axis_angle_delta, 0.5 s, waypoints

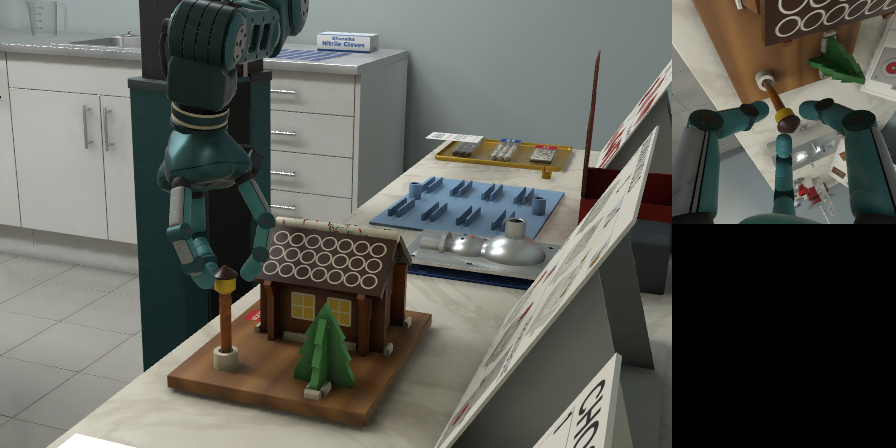R 292 -429 923, 37 -19 -91, 82 -39 41, 36, tips 0 -27 153, 23 13 152, -23 13 152. Base. Camera 858 -1068 1234, -53 80 -29, 83 56 2

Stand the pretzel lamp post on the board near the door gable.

position: -0.9 1.5 5.4; rotation: -0.88 -0.47 0.04 11.7; gripper: 6.0; thumb: 0.0 -1.1 0.0; index: 1.0 0.6 0.0; middle: -1.0 0.6 0.0
base: 0.0 0.0 0.0
